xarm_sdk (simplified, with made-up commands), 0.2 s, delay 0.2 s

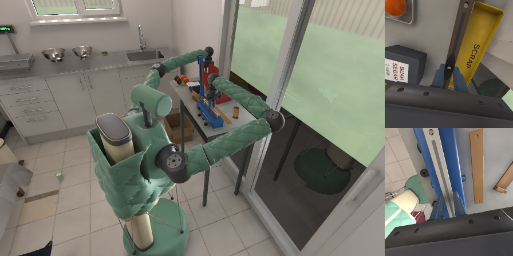R 609 85 107, 0 0 -100, 96 -28 0, 21. L 961 532 119, 0 0 -100, 97 -26 0, 21. Base. Camera -305 -828 885, 50 62 -61, 79 -62 2
right.set_servo_cartesian([609.5, 84.7, 107.4, -179.9, 0.0, 73.6])
right.set_gripper_position(164)
left.set_servo_cartesian([961.3, 532.0, 118.8, -179.7, 0.1, 74.9])
left.set_gripper_position(164)
base.move(0.0, 0.0, 0.0)

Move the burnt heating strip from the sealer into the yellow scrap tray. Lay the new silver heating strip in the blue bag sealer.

right.set_servo_cartesian([609.0, 85.3, 107.9, -179.9, 0.0, 73.6])
right.set_gripper_position(133)
left.set_servo_cartesian([972.1, 525.6, 117.7, -180.0, 0.0, 74.9])
left.set_gripper_position(135)
